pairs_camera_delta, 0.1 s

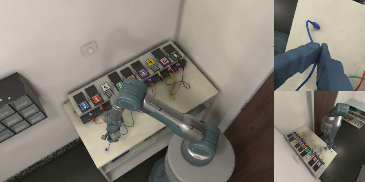R -163 295 1559, -18 58 80, -55 -73 40, 1. Base. Camera 2403, -3 -48 -88

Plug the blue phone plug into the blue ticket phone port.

position x=+9 y=+3 z=+7 rotation rx=+0.0 ry=-0.9 rz=-0.1 grip=-1 | base forward=+0 left=+0 turn_left=+0.0
